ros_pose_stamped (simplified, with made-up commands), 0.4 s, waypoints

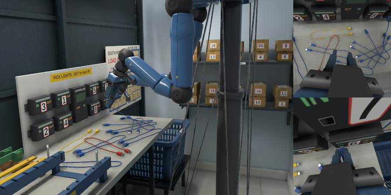R 653 -229 104, 63 -1 -77, -1 -100 0, 15. L 452 134 244, 48 -13 -87, -27 -96 0, 34. Base. Camera -190 1410 495, 33 -93 -19, -94 -33 -3
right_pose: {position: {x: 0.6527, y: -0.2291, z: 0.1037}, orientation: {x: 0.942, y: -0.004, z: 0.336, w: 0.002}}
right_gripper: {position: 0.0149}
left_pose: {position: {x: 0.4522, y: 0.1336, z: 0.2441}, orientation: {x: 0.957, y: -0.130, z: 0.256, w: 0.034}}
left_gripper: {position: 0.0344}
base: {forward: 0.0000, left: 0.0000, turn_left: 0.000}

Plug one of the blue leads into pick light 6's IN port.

right_pose: {position: {x: 0.6596, y: -0.2292, z: 0.1033}, orientation: {x: 0.940, y: 0.001, z: 0.342, w: -0.002}}
right_gripper: {position: 0.0000}
left_pose: {position: {x: 0.4526, y: 0.1337, z: 0.2437}, orientation: {x: 0.957, y: -0.130, z: 0.256, w: 0.034}}
base: {forward: 0.0003, left: -0.0002, turn_left: 0.000}
